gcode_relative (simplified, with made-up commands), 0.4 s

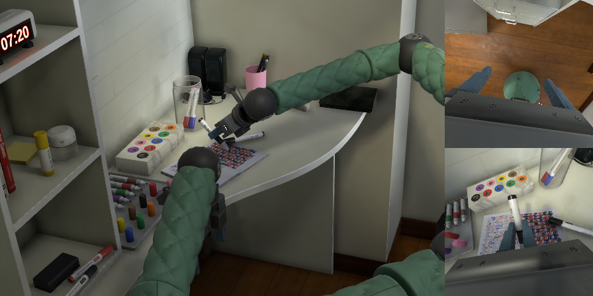R 860 -331 849, 77 -14 -62, -16 -99 2, 15. L 613 187 866, 0 0 -100, 0 -100 0, 110. Base. Camera 9 1191 1768, 42 -77 -49, -89 -45 -7

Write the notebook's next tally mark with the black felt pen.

T1 G91 G1 X-33.5 Y-65.7 Z-18.2 A-0.1 B-7.6 C-1.6 S0.0
T2 G91 G1 X-0.3 Y-1.0 Z0.4 A0.1 B0.0 C0.0 S110.0
